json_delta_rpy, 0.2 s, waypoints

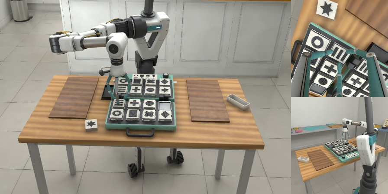R 509 -347 82, 0 0 -100, -92 40 0, 52, tips 0 -33 200, 28 16 199, -28 16 199. Base. Camera 1865 -729 976, -79 31 -53, 36 93 0

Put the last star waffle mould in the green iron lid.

{"arm": {"position": {"x": 13.8, "y": -28.0, "z": 17.9}, "rotation": {"roll": 0.0, "pitch": 0.1, "yaw": 2.0}, "grip": 0.34, "thumb": {"thumb_x": 0.0, "thumb_y": -3.4, "thumb_z": 0.0}, "index": {"index_x": 2.9, "index_y": 1.9, "index_z": 0.0}, "middle": {"middle_x": -3.4, "middle_y": 2.4, "middle_z": 0.0}}, "base": {"forward": -0.1, "left": -0.1, "turn_left": 0.0}}
